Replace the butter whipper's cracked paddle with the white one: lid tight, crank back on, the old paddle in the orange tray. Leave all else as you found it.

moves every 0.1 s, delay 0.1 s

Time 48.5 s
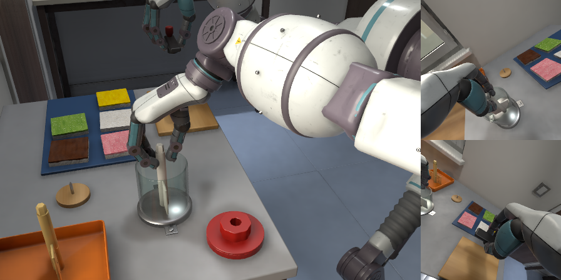C534 R475594495500600500403500475022t522536653i530577654m506578654e534621573 L476617410497600502596502526017t520461654i530424655m505424654e571559321

L500468501498500498500e502481507
L500479501499500498500e501486506
L500489500
hold
hold
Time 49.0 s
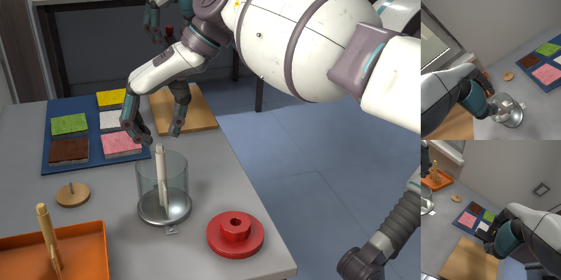C534 R475594495500600500403500475022t522536653i530577654m506578654e534621573 L476604410500600500596500526030t521467654i530417655m505417654e572551324

hold
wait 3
L505500497500497500500t500502500i499498500m500498500
L513500493500494500500t500506500i499495500m500495500
L525499485500489500500t500509500i500491500m500491500
L535498479500485500500t500511500i500490500m500490500e518489485
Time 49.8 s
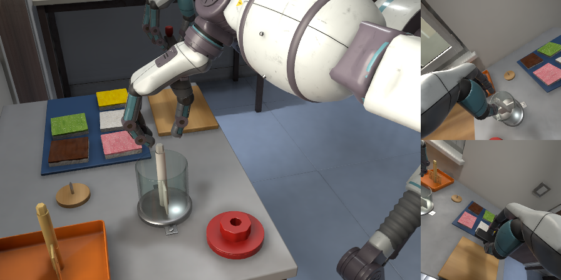C534 R475595495500600500403500475022t522536653i530577654m506578654e534621573 L478604408500600500595500530034t521469654i530415655m505415654e573551323

L541498475500482500500t500511500i500489500m500489500e521486484
L543499474499481499500t500511500i500489500m500489500e522487483
L543500474499481499500t500508500e521488485
L541502476500480499500e519490487
L535510479500480498500e512494492
